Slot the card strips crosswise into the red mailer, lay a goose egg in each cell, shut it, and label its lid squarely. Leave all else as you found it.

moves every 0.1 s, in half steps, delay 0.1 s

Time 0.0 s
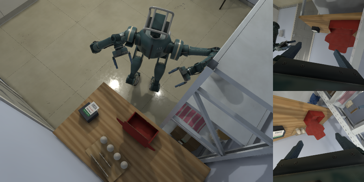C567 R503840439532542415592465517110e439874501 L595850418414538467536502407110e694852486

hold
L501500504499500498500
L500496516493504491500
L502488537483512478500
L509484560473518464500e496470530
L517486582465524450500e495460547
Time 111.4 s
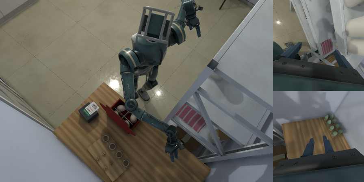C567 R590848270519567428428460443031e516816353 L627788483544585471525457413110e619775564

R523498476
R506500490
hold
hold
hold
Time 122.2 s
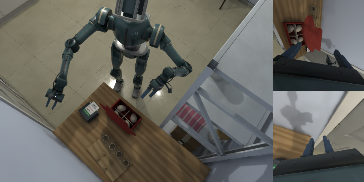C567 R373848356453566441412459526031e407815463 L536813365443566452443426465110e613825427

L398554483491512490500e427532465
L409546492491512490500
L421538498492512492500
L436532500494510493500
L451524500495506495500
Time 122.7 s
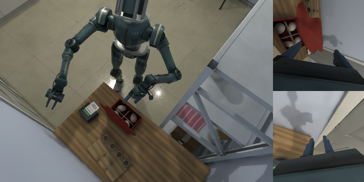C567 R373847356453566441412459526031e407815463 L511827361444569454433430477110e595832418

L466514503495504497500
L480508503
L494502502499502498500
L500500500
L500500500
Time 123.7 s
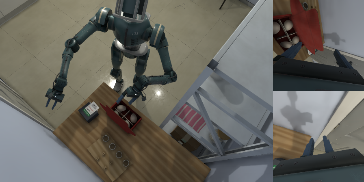C567 R373847356453566441412459526031e407815463 L503831362444569455430431482110e587835417

L502502499500498500500e440552509
Le437548512
L502502499e434542515
Le430536516
Le428532517
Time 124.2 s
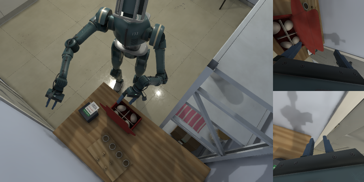C567 R373847356453566441412459526031e407815463 L503831362444569454430431482110e572848420

L499502498502498499500e441522513
Le469510508
L502500499500500500500
hold
hold
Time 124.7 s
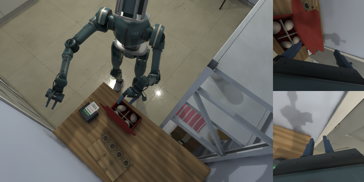C567 R373847356453566441412459526031e407815463 L503831361444569455430431482110e560853423

hold
B501503500
B503508500
B507516500
B510523500
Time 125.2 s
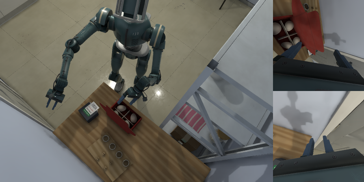C567 R375848355453566441412460526031e408815463 L504831360444569455430431482110e562853422

B512529500
B513532500
B514534500
B514534501
B513532501
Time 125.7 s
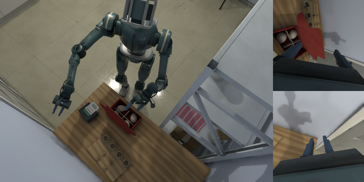C567 R388847344453566441412460526031e420815452 L517831349444569455430431482110e574853411

B511528500
B509522500
B507515500
B504508500
hold
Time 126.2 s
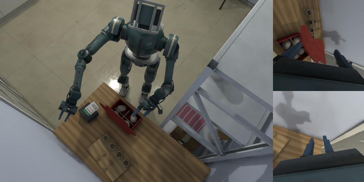C567 R398847335453566441412459525031e432815442 L528831340444569455430431482110e585853402

hold
hold
hold
hold
R513502501501492498500 L502508493502498500460
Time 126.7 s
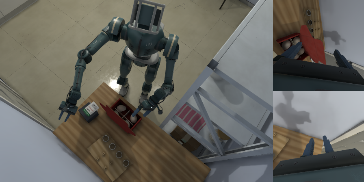C567 R398848335453566441412459525031e432815442 L528831340444569455430431482110e586853401

R524504504502482493500 L502518485506498499460
R532506510504474491500 L503528479508496498460
R536506520503470489500 L502532475510496498460
R539508531503466487500 L501536471512496499460
R540510541503466487500 L502538467514496498460
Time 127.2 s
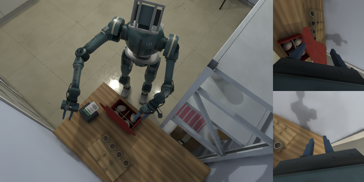C567 R406849338470570435406466507031e427817447 L528837335446573458429433476079e585853401

R541512554505466486500 L501540465515496496460
R541514562505466486500 L503542462517496496460
R543516570503466487500 L503542462515496496460
R546518573503466487500e462510568 L503540464514496497460
R550522574505466486500 L502542467512496497461
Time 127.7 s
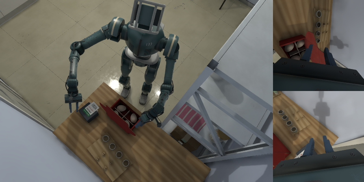C567 R417853353499574433406477476031e415822462 L529848326450580467429440464034e583849399

R554524573505466486500 L502542467510496498500
R563530568505464486500 L499544465510496498500
R567530559503466487500 L497542466508496498500
R575534549502466485500 L498542469506496499500
R580534539502466485500 L499540471506496499500
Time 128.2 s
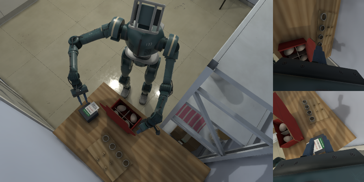C567 R432860370527575440415489448031e409825477 L529859317453584472429445456000e581843396

R584536530502466485500 L499534473504496501500
R582534520501470487500 L498528478502496500500
R567528510501476489500e511518485 L500522484502496500500
R550520504500482492500e508508483 L499516490
R527512501501490496500e506506490 L499508494
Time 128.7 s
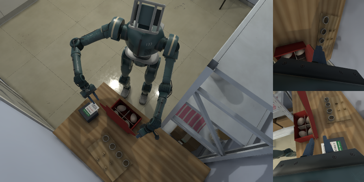C567 R452868376551571451431499427031e411831477 L529867311454585474430447452000e578839394

L500502498
hold
R500500500
hold
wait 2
R509512494 L493514496
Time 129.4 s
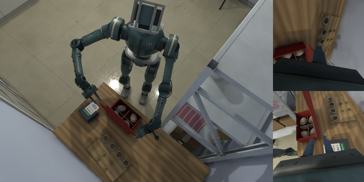C567 R454869376553571453433500426031e412832476 L529867310454585473430447452000e578838394

R515524488 L488528493
R521534484 L483538492
R521532484 L486536493
R521528484 L485526500
R517524487 L489514505
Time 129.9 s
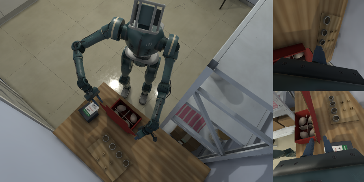C567 R458875373553571453433500425031e414835473 L526874309454585473430447452000e575837394

R511516493 L493508506
hold
hold
R498500500500500500494
hold
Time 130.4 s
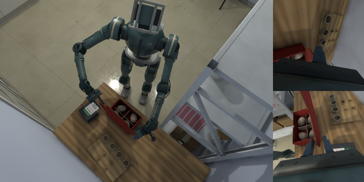C567 R461879372553571453433500425031e415837471 L525876310454585473430447452000e575838395

R500500500500500500494
hold
R500500500500500500494
hold
R500500500500500500496
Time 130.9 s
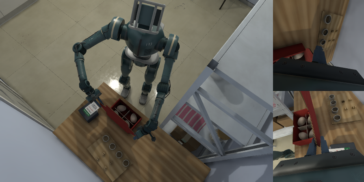C567 R461879372553571453433500425013e415837471 L525876310454585473430447452000e575838395

hold
R500500500500500500497
hold
hold
hold
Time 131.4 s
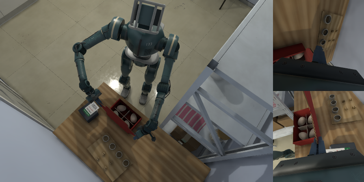C567 R461879372553571453434500425003e415837471 L525876310454585473430447452000e575838395

R500500498498500500497
R500500500498502500500
R502500501500514500500 L502500508500496500500
R505500505500526500504 L506500517500494502500
R508500508500532500500 L511500520499492502500
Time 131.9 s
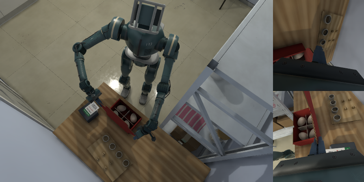C567 R461879372551571452431500428002e415837472 L525876310454585473431447451000e575839395

R511500510500534500500 L513500519499492502500
R511500510502536500500 L511500520499492502500
R512502507502536500500 L509500520499492502500
R512502507502536500500 L509500520499492502500
R514502505504536499500 L507500521499492502500
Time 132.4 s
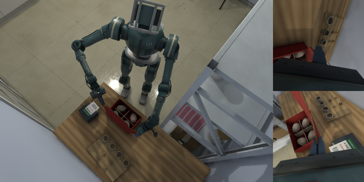C567 R464878374533571438412499452003e413836476 L528876315454583468436444447000e579850400

R513502503503536497500 L505500519499492502500
R513504503501536498500e513518486 L501500520500492502500
R513504503501536498500 L500500523500492502500
R515504500501536498500 L500500523499492502500
R515506500501536498500 L498500523499492502500
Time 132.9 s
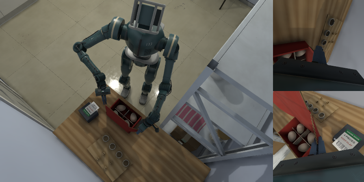C567 R467878375512570430401499483003e415840474 L529875320455582464441443443000e582857405

R514506498501536498500 L495500522499492502500
R514506498503536497500 L493500522499492502500
R512508497503536497500 L491500521499494502500
R512508497502536500500 L489502523497492503500
R514510497500536500500 L489502523497492503500
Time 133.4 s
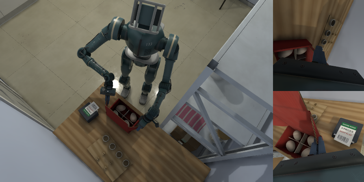C567 R470878375488570430401500516003e423847466 L529875326457580459447441440000e583863410

R514510497500538500500 L488504524497492505500e505522521
R514512497500536500500 L488504524497490505500
R512512497498536500500e546514463 L488504524497490503500
R511512495498536500500 L485504522497490503500
R509512496500538498500 L482502519497490503500
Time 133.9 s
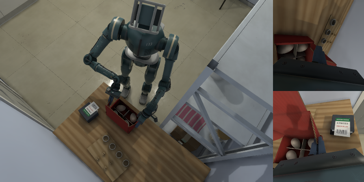C567 R474878375465567435412499547003e435853456 L527876333458578453454437437000e584869416

R509514496498538499500 L482502519497492505500
R510516498494532501500 L488506518495494505500
R511518501491524506500 L494510516495496505500
R511524510485514512500 L503516518493498506500
R510528516480508518500 L511522520489498507500
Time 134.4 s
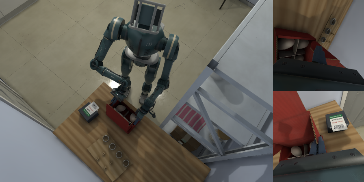C567 R478878374445561443428501570003e448856449 L524877338458574447461433437000e582873422

R511532518477502522500 L518528520490500509500
R508532516477502522500e510514508 L517530516490500509500
R506534515477500522500 L514530515490500509500
R503534514479498522500 L512532514490500509500
R505536513479498522500 L512534514488500509500
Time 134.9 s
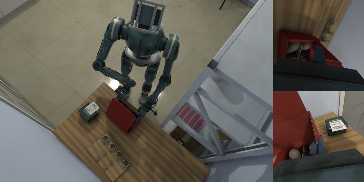C567 R482883378434534433429503571003e452860451 L528884343453565441467425443000e589880433

R505534511479498522500 L511532510489500507500
R502524508487498514500 L508522506495500503500
R499514502 L502508501499500502500
hold
R498508499504502499500
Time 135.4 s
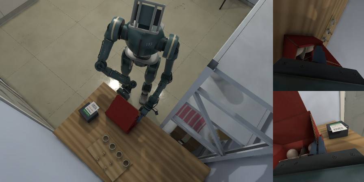C567 R483888380433512427427503568003e455864452 L530890345449558437471419448000e593883441

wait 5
L498502500
hold
hold
L498502499
L505498495499496496500
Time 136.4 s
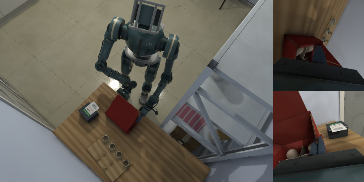C567 R483888380432512428427503569003e455864452 L530890345449558437472419448000e593883441

L517492487496488491500
L523470484496486491500
L519440485496488493500
L509416479497494497540e490482453
L497404466498504499540
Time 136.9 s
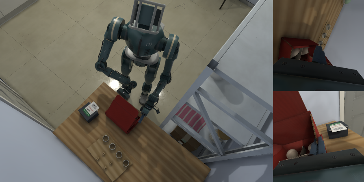C567 R483888380432512428427503569003e455864452 L533881342458559431471419449000e590883439

L489398457500510500540
L481396457500514498540
L467402475503516495532
L451408500506516490500
L436428531509514487500
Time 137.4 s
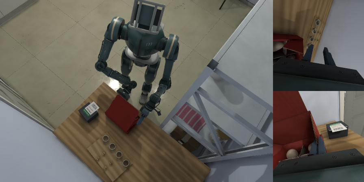C567 R483888380432512428427503569003e455864452 L528855334453561436464421451039e586872420

L426456556513512486500
L422480574514508488500e450480490
L422498582513506493500e452492506
L430510582511504495500e457504517
L445520576510502498500e465512525
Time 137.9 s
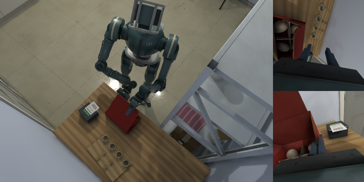C567 R483888380432512428427503569003e455864452 L509847351455572447452430447048e573864413

L473530565508502498500
L507538552
L528550538
L528560530
L519570516
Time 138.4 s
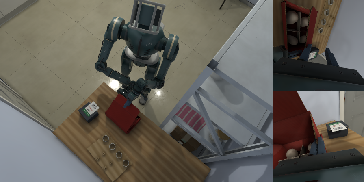C567 R483889380432513428427502569003e455864452 L508856366455574450451432445047e572871421

L506578500
L493574487
L484562477e513508511
L484542477
R498500499 L492524485
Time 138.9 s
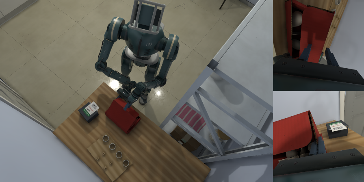C567 R483889380432513428427502568003e455864452 L507871365455574450451433445047e578877429

hold
hold
hold
hold
R498500500500500500513
hold
